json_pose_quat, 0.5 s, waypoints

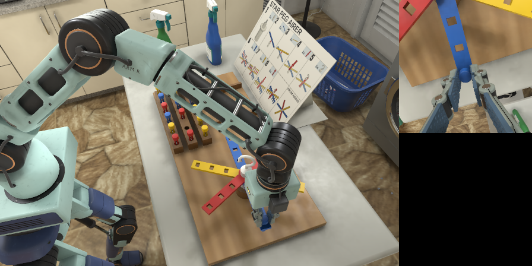R 579 -201 128, 0 1 -100, 100 5 0, 19. Base. Camera 419 -509 843, 6 65 -76, 98 -18 -8
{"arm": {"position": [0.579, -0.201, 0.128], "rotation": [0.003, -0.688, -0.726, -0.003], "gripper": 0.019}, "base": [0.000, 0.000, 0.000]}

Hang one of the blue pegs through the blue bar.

{"arm": {"position": [0.579, -0.201, 0.119], "rotation": [0.002, -0.688, -0.726, -0.003], "gripper": 0.036}}
